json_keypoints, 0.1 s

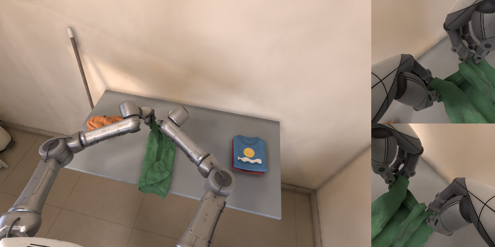R 807 -65 121, -9 8 -99, 95 31 -6, 0, tips 18 48 132, 25 61 136, 7 60 136, -11 55 131. L 800 50 120, -8 -9 -99, -98 17 6, 0, tips 19 -52 131, 26 -60 136, 7 -56 134, -11 -54 131. Base. Camera 97 -283 1104, 61 12 -79, 21 -98 1
{"right": {"points": [817.4, -74.1, 240.4, 797.1, -67.7, 121.8, 816.1, -61.6, 120.6], "thumb": [18.3, 47.9, 132.0], "index": [25.2, 61.1, 135.7], "middle": [6.7, 60.5, 135.8], "ring": [-11.1, 54.7, 131.5]}, "left": {"points": [809.6, 60.0, 239.6, 790.5, 51.3, 121.1, 810.1, 47.9, 119.8], "thumb": [19.0, -51.9, 131.0], "index": [26.0, -60.3, 135.9], "middle": [6.6, -56.3, 134.1], "ring": [-11.0, -53.5, 130.9]}, "base": [0.0, 0.0, 0.000]}

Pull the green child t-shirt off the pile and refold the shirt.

{"right": {"points": [792.5, -76.5, 260.5, 773.0, -69.8, 141.8, 792.0, -63.7, 140.7], "thumb": [21.3, 75.9, 117.0], "index": [21.2, 39.1, 125.7], "middle": [5.7, 49.5, 129.8]}, "left": {"points": [784.8, 58.4, 260.7, 766.3, 49.1, 142.1, 786.0, 45.6, 141.0], "thumb": [21.1, -75.9, 117.0], "index": [21.0, -38.3, 125.9], "middle": [5.6, -48.3, 130.1], "ring": [-11.0, -53.4, 130.9]}}
